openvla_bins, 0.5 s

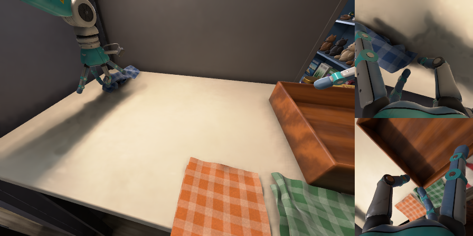R 310 -28 201, 7 56 82, -25 81 -53, 26, tips 0 -20 123, 90 0 114, 0 20 123, -96 0 109. L -276 -132 529, 1 76 65, 83 35 -43, 24, tips 0 19 123, 96 0 109, 0 -19 123, -91 0 113. Base. Head 14 40. Camera 280, 0 -76 -65

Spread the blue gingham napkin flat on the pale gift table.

128 128 128 128 128 128 53 128 128 128 128 128 128 128 128 128 128 128 128 127 135 137 128 122 123 50 128 128 128 128 128 128 128 128 128 129 128 129 128 128 128 128 128
